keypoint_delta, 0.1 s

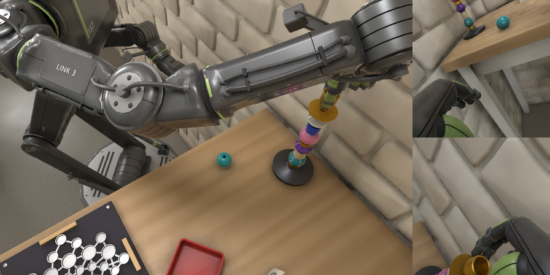R 226 380 354, -2 100 0, 51 1 86, 23, tips 15 26 125, 24 63 125, 7 64 125, -10 40 59, -21 40 53. L -79 691 618, 13 95 -30, -82 27 50, 96, tips 15 12 123, 21 -106 124, 4 -106 125, -13 -107 122, -28 -104 102. Base. Camera 1553, 1 83 56, 100 -1 0

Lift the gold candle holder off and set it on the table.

R500499500509501511492501486t501511498i499494498m500495498r500501499l500501499 L500500500 B500500500
